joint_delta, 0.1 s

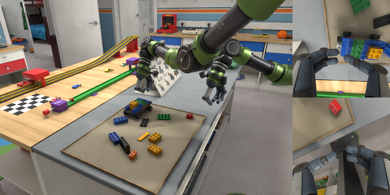R joints -36 -16 132 27 -86 140, 302 1 119, 0 0 -100, -14 -99 0, 21, tips 0 -19 129, 12 18 131, -12 18 131. L joints -21 41 53 -34 -109 -71, 653 54 98, 0 -6 -100, -9 99 -6, 12, tips 0 15 127, 12 -14 129, -12 -14 129. Torso joints 616. Base. Camera -46 802 533, 62 -67 -41, -74 -67 -3

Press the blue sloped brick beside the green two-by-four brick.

R500500500500500500501t500500500i500501501m500500500 L503498492480503497492t500494497i500506498m500506498 B500500500
